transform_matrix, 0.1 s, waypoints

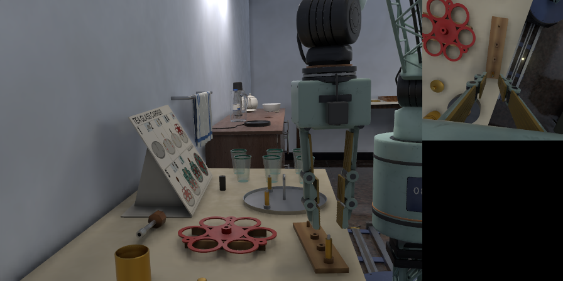R 809 -352 103, 0 0 -100, -19 98 0, 37. Camera 1535 -396 358, -96 -22 -16, -22 97 -4
matrix: -0.981 -0.192 0.000 0.809 -0.192 0.981 0.003 -0.352 -0.001 0.003 -1.000 0.103; gripper: 0.037

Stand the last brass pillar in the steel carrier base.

matrix: -0.982 -0.188 -0.002 0.809 -0.188 0.982 -0.001 -0.352 0.002 -0.001 -1.000 0.093
